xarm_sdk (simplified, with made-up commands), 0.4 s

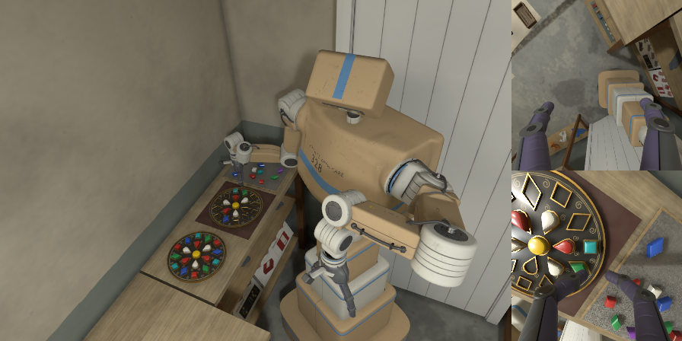R 172 -538 824, 1 1 -100, -51 -86 -1, 25, tips 0 -21 146, 0 20 147. L 313 264 1110, 0 0 -100, 0 -100 0, 126, tips 0 75 146, 0 -74 147. Base. Camera 662 647 2001, -33 -68 -66, -84 52 -12
right.set_servo_cartesian([172.2, -538.0, 824.4, -179.4, -0.2, -30.4])
right.set_gripper_position(168)
right.move_thumb(0.0, -21.1, 146.1)
right.move_index(0.0, 20.3, 146.6)
left.set_servo_cartesian([312.5, 264.0, 1109.9, 179.9, 0.1, 0.1])
left.set_gripper_position(850)
left.move_thumb(0.0, 74.6, 146.0)
left.move_index(0.0, -74.0, 146.6)
base.move(0.0, 0.0, 0.0)

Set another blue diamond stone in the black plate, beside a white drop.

right.set_servo_cartesian([91.2, -585.1, 823.3, -179.9, 0.3, -29.9])
right.set_gripper_position(169)
right.move_thumb(0.0, -21.1, 146.2)
right.move_index(0.0, 20.7, 146.7)
left.set_servo_cartesian([312.6, 264.2, 1109.9, 179.9, 0.0, 0.1])
base.move(-0.1, 0.0, 0.0)
